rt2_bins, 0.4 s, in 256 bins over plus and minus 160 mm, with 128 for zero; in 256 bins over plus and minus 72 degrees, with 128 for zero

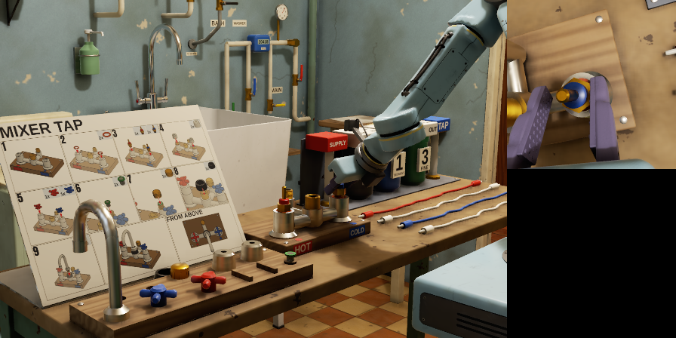R 537 -90 72, 71 -9 -70, -11 -99 1, 35. Base. Camera -325 1041 399, 69 -69 -20, -71 -71 0

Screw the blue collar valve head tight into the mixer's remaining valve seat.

0 130 124 128 129 139 153 131 128 128 128
